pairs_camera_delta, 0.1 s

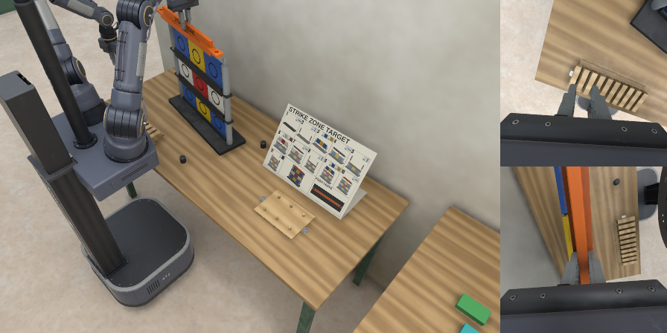R -254 -560 1484, 1 69 73, -81 44 -40, 14. L -623 -485 1759, 1 68 73, 89 32 -31, 22. Base. Camera 1227, -1 -68 -73

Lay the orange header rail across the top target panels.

R: position x=-3 y=+6 z=+17 rotation rx=+0.3 ry=-0.1 rz=-0.1 grip=-7 | L: position x=+0 y=+0 z=+0 | base forward=+0 left=+0 turn_left=+0.0
